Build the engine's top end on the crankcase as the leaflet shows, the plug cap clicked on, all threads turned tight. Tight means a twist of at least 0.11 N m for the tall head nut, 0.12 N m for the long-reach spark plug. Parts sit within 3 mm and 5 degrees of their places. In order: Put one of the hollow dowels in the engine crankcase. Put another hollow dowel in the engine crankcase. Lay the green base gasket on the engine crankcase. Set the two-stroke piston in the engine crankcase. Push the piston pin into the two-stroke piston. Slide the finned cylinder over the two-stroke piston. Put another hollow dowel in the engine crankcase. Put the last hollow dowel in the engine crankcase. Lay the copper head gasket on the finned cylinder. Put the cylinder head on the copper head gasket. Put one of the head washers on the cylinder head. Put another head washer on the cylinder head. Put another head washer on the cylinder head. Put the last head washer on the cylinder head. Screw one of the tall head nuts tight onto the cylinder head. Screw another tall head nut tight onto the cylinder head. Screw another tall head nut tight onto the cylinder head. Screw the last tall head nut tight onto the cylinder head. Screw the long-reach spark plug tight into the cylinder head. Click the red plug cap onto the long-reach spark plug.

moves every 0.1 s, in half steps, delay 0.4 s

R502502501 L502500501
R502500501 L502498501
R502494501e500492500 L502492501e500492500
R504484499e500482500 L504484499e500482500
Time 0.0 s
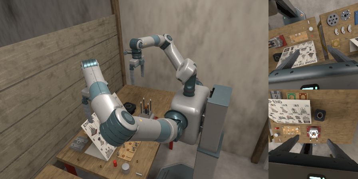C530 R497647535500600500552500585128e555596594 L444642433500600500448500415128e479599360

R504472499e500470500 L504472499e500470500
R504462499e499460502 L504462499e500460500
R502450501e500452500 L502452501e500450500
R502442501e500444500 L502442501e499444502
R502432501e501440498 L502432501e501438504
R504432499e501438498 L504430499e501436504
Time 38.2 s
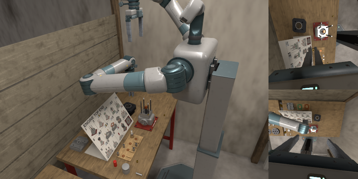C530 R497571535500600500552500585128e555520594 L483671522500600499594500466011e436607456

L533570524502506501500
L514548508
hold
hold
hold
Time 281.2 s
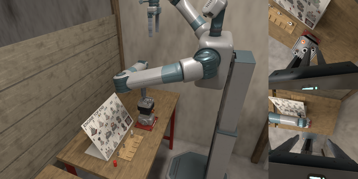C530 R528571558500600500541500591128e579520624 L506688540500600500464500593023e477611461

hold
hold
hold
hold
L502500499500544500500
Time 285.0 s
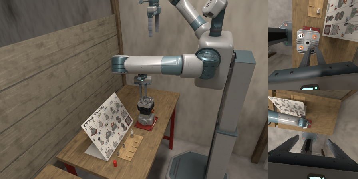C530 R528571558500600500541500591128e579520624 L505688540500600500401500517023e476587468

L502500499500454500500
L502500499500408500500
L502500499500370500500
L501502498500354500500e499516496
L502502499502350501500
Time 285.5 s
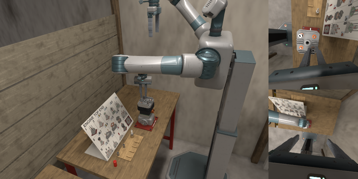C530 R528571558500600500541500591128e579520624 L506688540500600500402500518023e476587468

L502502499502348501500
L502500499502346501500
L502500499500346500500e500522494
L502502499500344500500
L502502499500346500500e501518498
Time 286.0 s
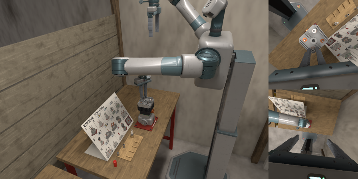C530 R528571558500600500541500591128e579520624 L506688540500600500421500438023e476590467

L501502498500346500500
L502500501502346501500
L502500499502344501500
L502502499502344501500e500520492
L502502501502346501500
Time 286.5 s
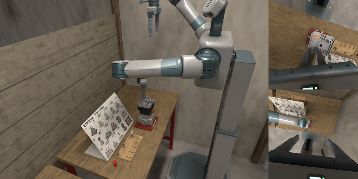C530 R528571558500600500541500591128e579520624 L506688540500600500512500401023e476594466

L500502500500346500500
L502502499500346500500
L502500499500346500500
L502500499502346501500e502526492
L502500499502346501500
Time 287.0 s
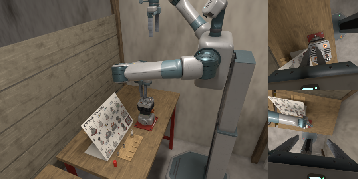C530 R529571558500600500541500591128e579520624 L506688540500600500591500458023e476598464

L501500498502344501500
L502502499500344500500e504528495
L502502499500344500500
L502502501500346500500
L502502501500346500500
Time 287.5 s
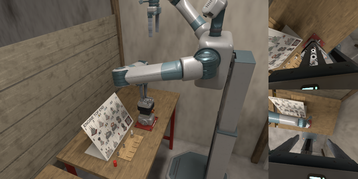C530 R528571558500600500541500591128e579520624 L506688540500600500583500556023e476603463

L500500500500354500500e504524495
L501500498500390500500
L501500498
hold
hold
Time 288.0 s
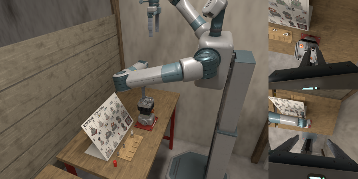C530 R529571558500600500541500591128e579520624 L506688540500600500495500600023e477609461

hold
L502502499500498500477
hold
hold
hold
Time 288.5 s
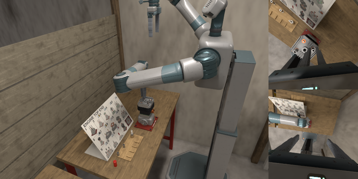C530 R529571558500600500541500591128e579520624 L505688540500600500459500591023e477611461

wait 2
L502502499500546500500
L502502499500590500500
L502502499500628500500
L502502499500642500500e496472507
L502502499499648502500
L502502499499650502500
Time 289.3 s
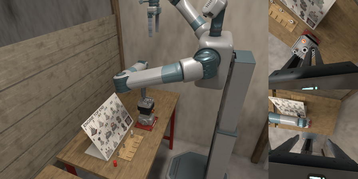C530 R529571558500600500541500591128e579520624 L505688540500600500461500592013e477611461

L502502499500650500500
L502502499500650500500e497468510
L502502499500652500500
L503502497500652500500
L503502497499652502500
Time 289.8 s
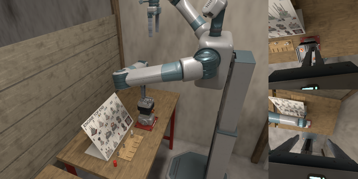C530 R528571558500600500541500591128e579520624 L505688540500600500548500588013e476606462

L501502496499652502500
L501502496499652502500
L501502496498650501500e499476510
L501502496498650501500
L501502498498650501500
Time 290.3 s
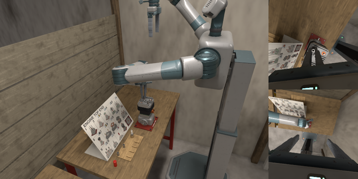C530 R529571558500600500541500591128e579520624 L506688541500600500599500517013e476601463

L501502498498652501500e500472515
L501502498499652502500
L501502498499652502500
L501502498499652502500
L501502498499652502500
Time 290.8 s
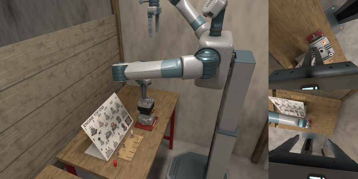C530 R529571558500600500541500591128e579520624 L506688540500600500560500420013e476597464

L501502498499644502500e501476511
L501502498499608502500
hold
hold
hold
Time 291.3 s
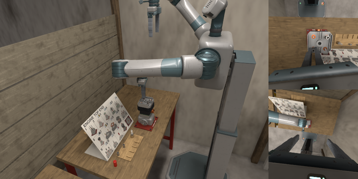C530 R529571558500600500541500591128e579520624 L506688540500600500465500406013e476592466

L501500498498506499500
hold
hold
hold
L501500498500502500511
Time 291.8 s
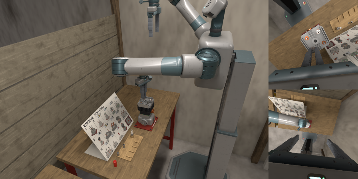C530 R529571558500600500541500591128e579520624 L506688540500600501427500432014e476590467

hold
hold
hold
hold
hold
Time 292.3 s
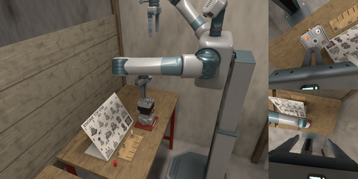C530 R529571558500600500541500591128e579520624 L506688540500600500426500432022e476590467

L502482499500496500500
L500464494500490500500
L487452471500468500500
L471454440500446500500
L453474410500426500500
L440496388500414500500
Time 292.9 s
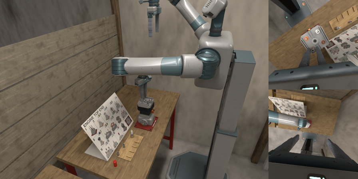C530 R528571558500600500541500591128e579520624 L505687540500600500426500432025e476589467

L433514375500410500500
L431522368500408500500e510510355
L431526368500408500500
L433526369500406500500
L433526369500406500500
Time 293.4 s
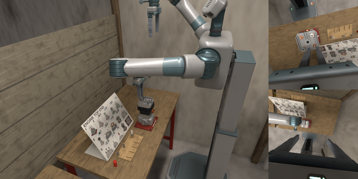C530 R529571558500600500541500591128e579520624 L498681527500600500458500409025e475586453

L431526368499406502500
L431530368499408502500e542514375
L431534370500408500500e545512384
L434546373500408500500
L438562381500406500500
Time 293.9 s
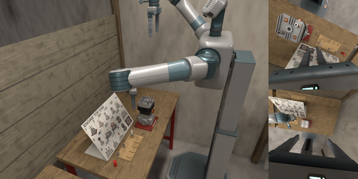C530 R528571558500600500541500591128e579520624 L485685502500600501519500402025e478588425

L444584395498406499500
L453602410498408501500
L463620431499408502500
L474632451499412502500e506560500
L486638469499426502500
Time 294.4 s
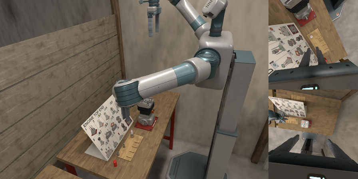C530 R528571558500600500541500591128e579520624 L472694477500600501573500431025e487592402

L494634484499446502500
L500614494499468502500
L501586498
L502552501
L502526499
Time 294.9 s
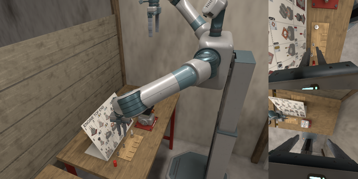C530 R528571558500600500541500591128e579520624 L465717466500600500598500482025e490603398

hold
hold
hold
hold
L502520501500496500500
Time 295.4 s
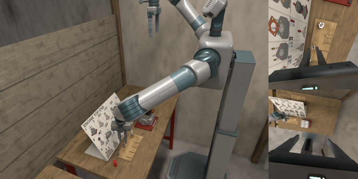C530 R528571558500600500541500591128e579520624 L465731465500600500600500492025e489612402

L502538501500492500500
L502550501
L502548501
L502534501
hold
hold
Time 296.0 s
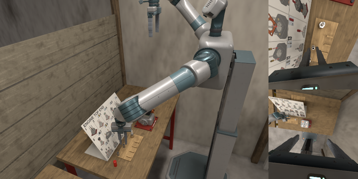C530 R528571558500600500541500591128e579520624 L465734465500600500600500494025e489613403

hold
hold
L502500501500500500475
hold
hold
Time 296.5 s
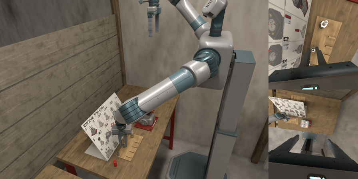C530 R528571558500600500541500591128e579520624 L465739465500600500600500496025e489617405

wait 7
L504482501
L504460501500498500500e499474487
L502424501500496500500e501454475
L504396501500488500500e503440468
L507374506500468500500e506438462
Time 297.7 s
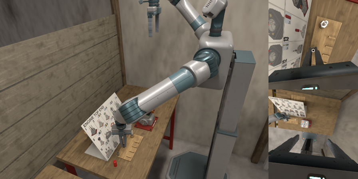C530 R528571558500600500541500591128e579520624 L465739465500600500600500496013e489617405

L513364512500448500500e508436463
L522362525500430500500
L533366538500422500500
L548376557501420498500
L559390571501420498500
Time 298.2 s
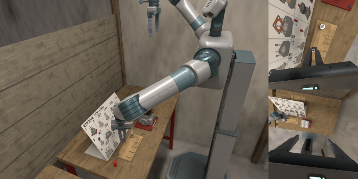C530 R528571558500600500541500591128e579520624 L465725466500600500600500501013e490609401

L572408585501418498500e474472540
L579422595500418500500
L585436603500418500500
L588446608500418500500
L590454609501418498500
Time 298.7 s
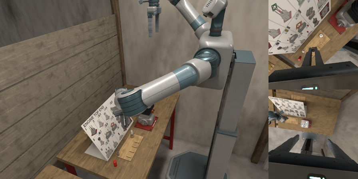C530 R528571558500600500541500591128e579520624 L472700474500600500588500548013e490600397

L589456610501418498500e460500613
L591458611501416498500e462498620
L591456611500416500500
L591456611500416500500
L591456611500418500500
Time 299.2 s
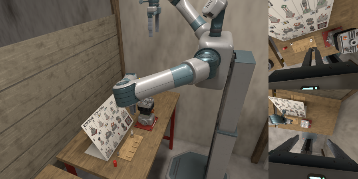C530 R528571558500600500541500591128e579520624 L487687493499600500550500587013e483598411

L591460611502418501500
L590468609502418501500e494504648
L583500596502420501500e500522631
L568532582500426500500e506540610
L549554555501440498500e510552574
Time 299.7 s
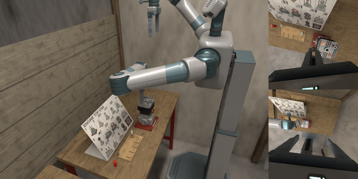C530 R528571558500600500541500591128e579520624 L503679515500600500498500600013e476598436

L527558530501456498500e509546540
L513542512502474501500
L505524504502486501500
hold
L502504499
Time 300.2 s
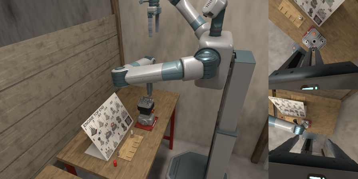C530 R529571558500600500541500591128e579520624 L518679533500600499449500586013e476603460

hold
hold
hold
hold
hold
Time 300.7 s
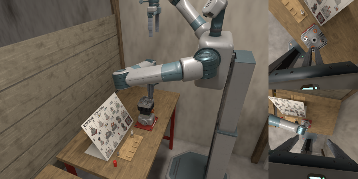C530 R529571558500600500541500591128e579520624 L519684535500600500440500580013e477606462

hold
L501502498
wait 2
L502504499
L502506499
L502510499
L502514499
L502516499
L502516499500508500500
L501510498500546500500
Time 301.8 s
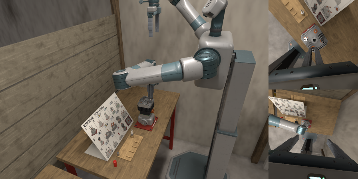C530 R529571558500600500541500591128e579520624 L519685534500600500440500580013e477607462

L502506499500590500500
L502506499500626500500e496472507
L502506499500644500500
L502506499500652500500
L502506499500654500500e497466510
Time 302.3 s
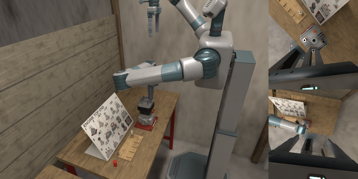C530 R529571558500600500541500591128e579520624 L519687534500600500448500586013e477608462

L502506499499656502500
L502506499500656500500e498460514
L501506498500656500500
L501506498500656500500
L501506498499656502500e501470513
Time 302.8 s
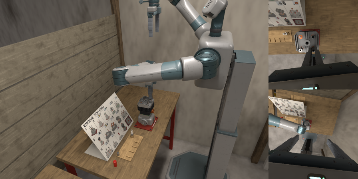C530 R529571558500600500541500591128e579520624 L519687534500600500529500596013e476602463

L501506498499656502500
L501506498499656502500e501464517
L501506498499656502500
L501506498499656502500
L501506498499656502500
